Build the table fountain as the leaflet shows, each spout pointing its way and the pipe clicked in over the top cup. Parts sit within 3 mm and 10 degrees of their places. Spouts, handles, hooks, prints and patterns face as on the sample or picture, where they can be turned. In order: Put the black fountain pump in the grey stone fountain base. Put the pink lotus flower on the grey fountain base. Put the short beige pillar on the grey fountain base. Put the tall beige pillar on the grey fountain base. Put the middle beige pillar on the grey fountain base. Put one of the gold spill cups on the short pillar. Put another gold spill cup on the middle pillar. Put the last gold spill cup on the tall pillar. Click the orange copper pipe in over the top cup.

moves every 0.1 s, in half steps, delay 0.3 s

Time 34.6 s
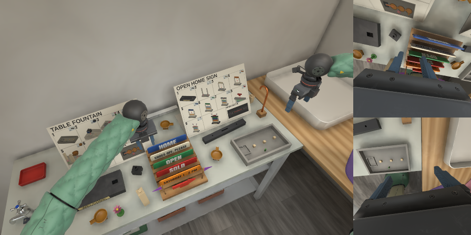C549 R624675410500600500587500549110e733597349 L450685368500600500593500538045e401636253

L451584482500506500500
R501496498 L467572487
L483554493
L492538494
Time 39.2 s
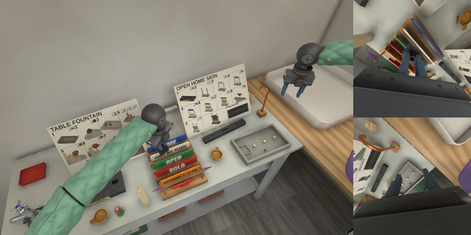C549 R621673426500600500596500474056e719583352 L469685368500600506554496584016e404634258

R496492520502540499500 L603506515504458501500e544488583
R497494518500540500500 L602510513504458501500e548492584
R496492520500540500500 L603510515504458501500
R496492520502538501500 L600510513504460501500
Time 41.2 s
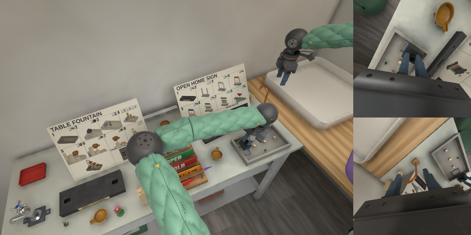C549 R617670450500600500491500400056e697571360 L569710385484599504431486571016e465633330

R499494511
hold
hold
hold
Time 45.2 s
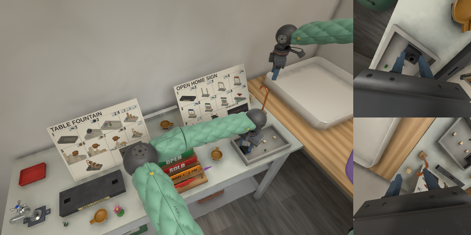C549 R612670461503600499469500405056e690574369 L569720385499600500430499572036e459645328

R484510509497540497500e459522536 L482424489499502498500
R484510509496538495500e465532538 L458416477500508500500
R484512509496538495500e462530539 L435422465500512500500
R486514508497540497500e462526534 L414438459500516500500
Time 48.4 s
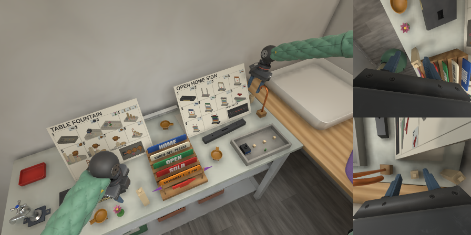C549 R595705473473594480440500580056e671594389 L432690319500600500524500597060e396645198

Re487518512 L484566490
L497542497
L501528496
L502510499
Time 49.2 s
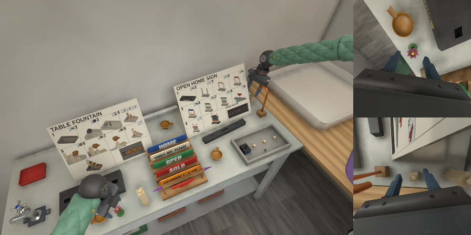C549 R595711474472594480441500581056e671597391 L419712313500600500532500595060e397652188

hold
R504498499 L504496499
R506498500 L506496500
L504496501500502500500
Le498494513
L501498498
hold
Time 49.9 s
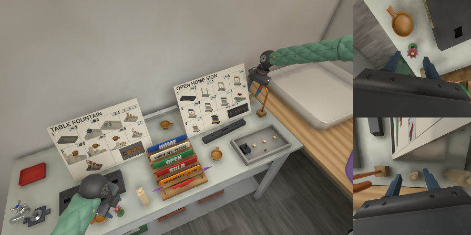C549 R595711474473594480441500581056e672597391 L419712313500600500532500595060e397652188

L501502498
L502512499
L502524499
L502540501
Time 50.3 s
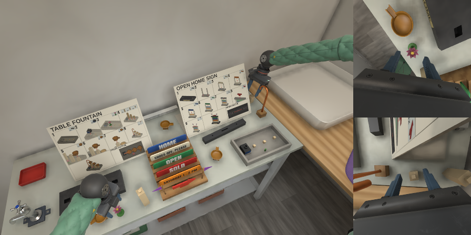C549 R595711474472594480441500581056e672597391 L419712313500600500533500594060e397651188

L502544501
L504536499
L502518499500500500470
L502506499
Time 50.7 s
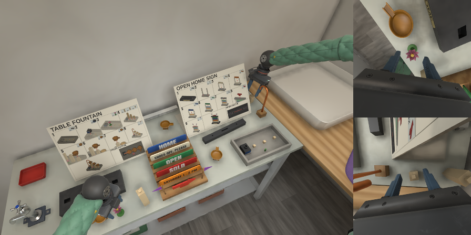C549 R595711474472594480441500581056e672597391 L419717314500600500533500594060e397653189

L502502499
hold
L501498498
hold
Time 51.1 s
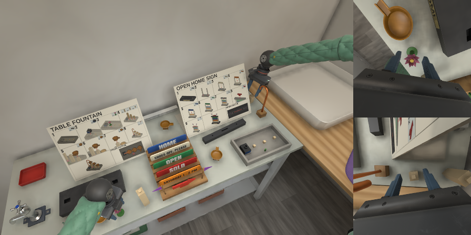C549 R595711474473594480441500581056e672597391 L419723314501600500533500594056e396654190

L501498498501500502495
hold
hold
R502510499500502500500 L501486498
R502526499500506500500 L502470499
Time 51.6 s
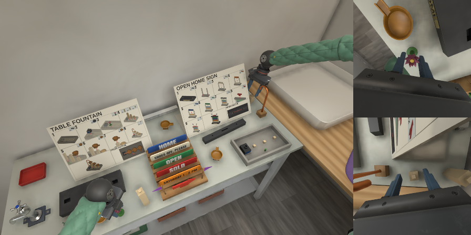C549 R595711474472594480441500581056e672597391 L420723314500600500533500594034e397654189

R502544499500506500500 L502440499
R502552499500506500500 L504416499500502500500e499478511
R502542499 L508398500500504500500e498472515
R501528498501502502460 L515388502500508500500e498470520
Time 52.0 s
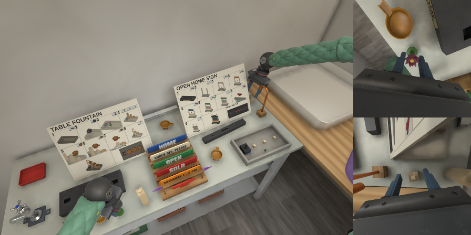C549 R595715474472594481444500583056e671598391 L419719314500600500533500594034e397654189

R502512499501500502460 L524388503500510500500
R503504497500500500460 L537392504500512500500
R501498498500500500470 L559408509499514498500
L579430514499514498500
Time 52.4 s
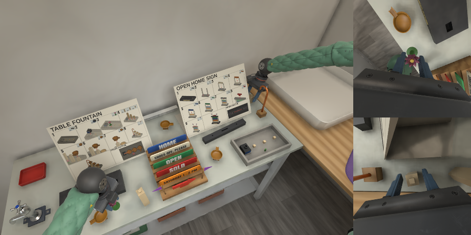C549 R595723474471594481445500584041e670603393 L421699314500600500537500593034e397649189

L597462517500512500500
R502498499 L606486520500512500500e495480573
L613500522500514500500
L613500522500514500500
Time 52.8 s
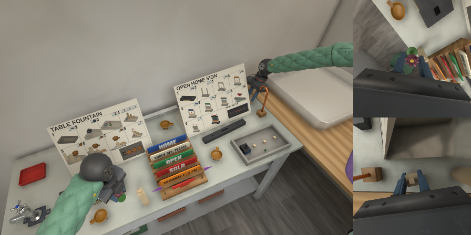C549 R595724474471594481445500584027e670603394 L434682316500600500545500589034e396644195

L612500525500512500500
L612500525499512498500e504484601
L611500527499512498500e507482605
L613500528502514499500e510486610
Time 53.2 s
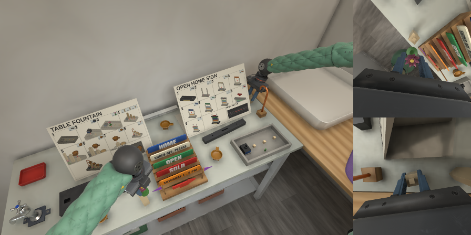C549 R595724474471594481445500584027e670603394 L457682321499600500553500585034e395640209

L612502531502514499500e516488614
L608500532499512498500e523486618
L609500534499512498500e528488621
L609500536502514499500e535490623
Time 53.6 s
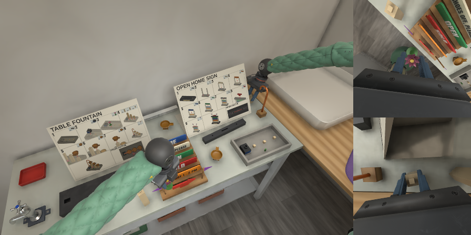C549 R595724474471594481445500584027e670603394 L480682327499600501561500579034e397636230

L607500536502514499500e541492621
L608500538500514500500e548494625
L604500540500512500500e553496620
L605502543502512499500e559500618
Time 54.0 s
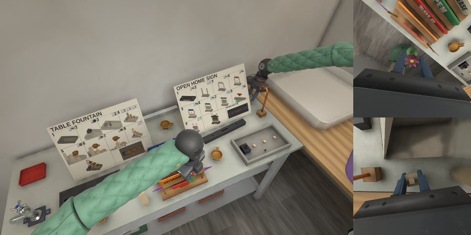C549 R595724474471594481445500584027e670603394 L499683333500600500567500574034e402633253

L603500544501512498500e563500611
L601500545499514498500e565500606
L599500545500514500500e573500603
L600500547502514499500e576502598
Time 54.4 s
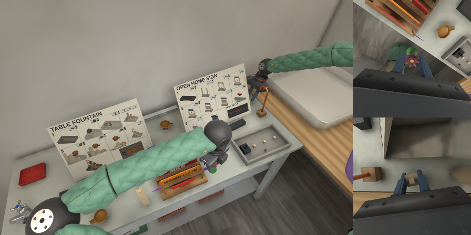C549 R596724474471594481445500584027e670603394 L524684343499600500574500567034e413630278

L601500549502512499500e578504593
L601500551502512499500e584508591
L597502550502512499500e586506583
L598500554502514499500
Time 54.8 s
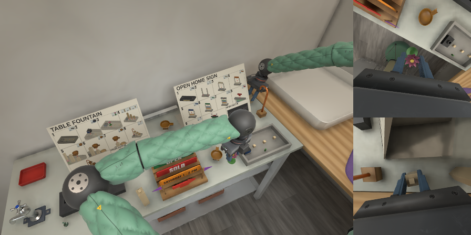C549 R596724474471594481445500584027e670603394 L542684352500600500580500560034e428628299

L596500554502514499500
L597500556499512498500
L593502558499512498500
L591508558502510499500
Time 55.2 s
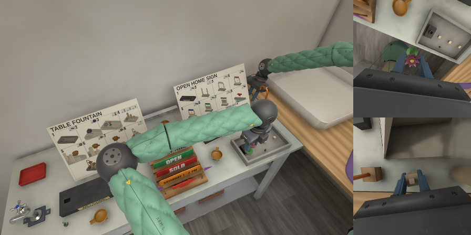C549 R596724474471594481445500584027e670603393 L565685365500600500586500552034e446627316

L581530553502506499500
L570558546502504499500
L547582530e554550534
L528590517
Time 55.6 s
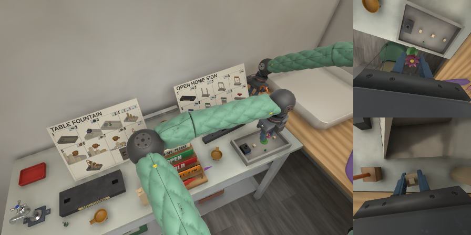C549 R596724474471594481445500584027e670602393 L585687377500600500589500545034e465629330

L513584509
L505570503
L500546500
L499528496
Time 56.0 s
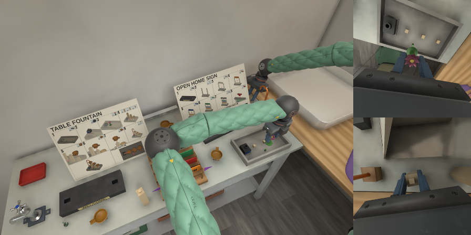C549 R596724474471594481445500584027e670602393 L594704383500600500590500544034e477637337

hold
hold
hold
L499498498
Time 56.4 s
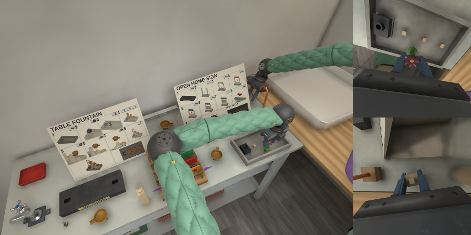C549 R596724474471594481445500584027e670602393 L595713384500600500590500544034e478643338

hold
L497500497
hold
hold
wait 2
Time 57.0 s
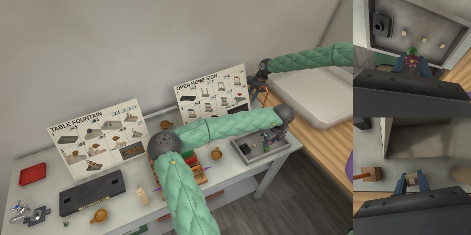C549 R596724474471594481445500584027e670602393 L595713384500600500590500544034e478644338

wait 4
L499496496
hold
hold
hold
L501500498
L501504496
L501510496
L499514496
L499518498
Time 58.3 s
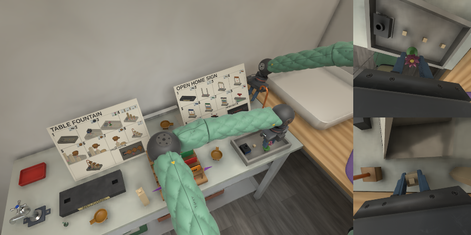C549 R596724474471594481445500584027e670602393 L594713384500600500590500544034e478644338

L499520498
L499520498
L499514496
L499506498
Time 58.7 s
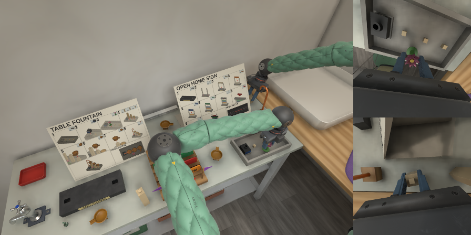C549 R596724474471594481445500584027e670602393 L594717384500600500590500544034e478646338

hold
hold
R501488498 L501498496502500499518
R506476500
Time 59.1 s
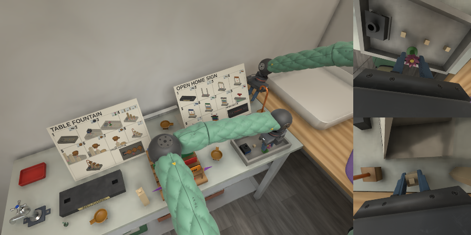C549 R596724474471594481445500584027e670602393 L594720384500600500590500544034e478648338

R522456504
R540444500
R559438480
R569446452 L499494498
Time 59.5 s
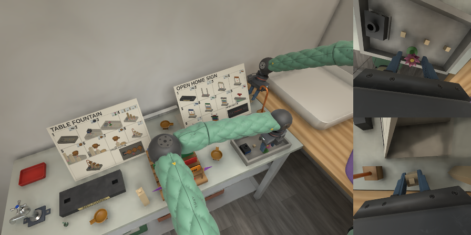C549 R597721475471594481445500584027e670601393 L594721384500600501590499544052e478648338

R570466427500504500500 L499484498
R565482411500508500500e573482457 L499468498
R553490400499510498500e568482456 L494442495
R541490394498510499500 L488422493
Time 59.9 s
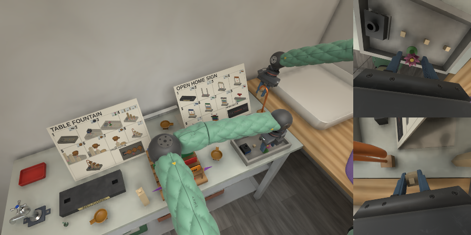C549 R609711469471594482446499584027e681595386 L595720384500600501590499544052e478648338

R528490391498508499500 L464414484
R518492388500508500500 L440416474500498500500
R504492388500510500500 L418434464498490501500
R491492388500510500500 L407450461500480500504
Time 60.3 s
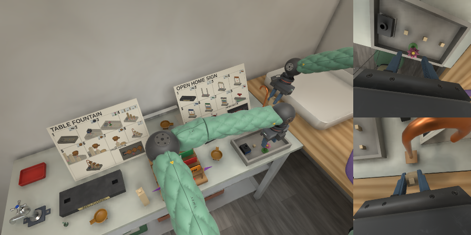C549 R619710449469594484452500587027e697587374 L593708383500600501590499544052e476642337

R481492389498510499500 L400466459500470500500
R475494391498508499500 L399474457500464500500e421486445
R469498397500508500500 L402482459498462501500e424486442
R466506402500506500500 L401486457498460501500
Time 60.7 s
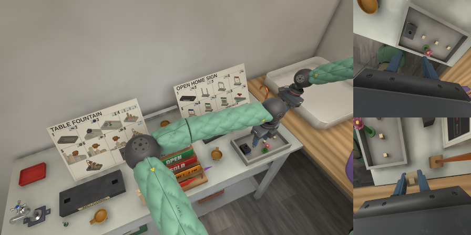C549 R619709427468594486458499591027e705579362 L576696376500600501585499552052e462635328

R469516424500504500500 L403490456498462501500
R471524446 L402490459500462500500
R480524468 L400492459500460500500
R489518485 L399490457500460500500e430498421
